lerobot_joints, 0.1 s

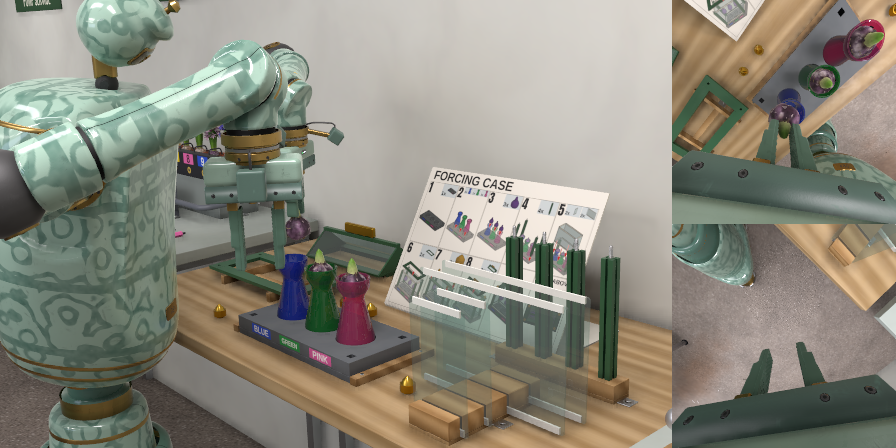R joints 125 78 -94 111 -130 138 -113, 403 -409 314, 0 0 -100, 99 10 0, 34. L joints 125 47 -105 134 134 -97 98, 355 171 238, 1 1 -100, -25 -97 -1, 17. Torso joints 291. Base. Camera 608 -1381 600, -11 96 -24, 99 10 -5
{"right_j1.pos": 124.8, "right_j2.pos": 77.8, "right_j3.pos": -93.7, "right_j4.pos": 111.0, "right_j5.pos": -129.7, "right_j6.pos": 138.0, "right_j7.pos": -113.5, "right_grip.pos": 31, "left_j1.pos": 125.1, "left_j2.pos": 47.1, "left_j3.pos": -105.5, "left_j4.pos": 133.9, "left_j5.pos": 134.4, "left_j6.pos": -97.5, "left_j7.pos": 98.4, "left_grip.pos": 15, "t1.pos": 290.7, "forward.pos": 0.0, "left.pos": 0.0, "turn_left.pos": 0.0}

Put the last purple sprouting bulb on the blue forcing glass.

{"right_j1.pos": 124.8, "right_j2.pos": 77.8, "right_j3.pos": -93.6, "right_j4.pos": 111.0, "right_j5.pos": -129.7, "right_j6.pos": 138.0, "right_j7.pos": -113.5, "right_grip.pos": 31, "left_j1.pos": 122.2, "left_j2.pos": 44.9, "left_j3.pos": -105.9, "left_j4.pos": 135.7, "left_j5.pos": 130.2, "left_j6.pos": -94.4, "left_j7.pos": 100.7, "left_grip.pos": 14, "t1.pos": 290.6, "forward.pos": 0.1, "left.pos": 0.0, "turn_left.pos": 0.0}
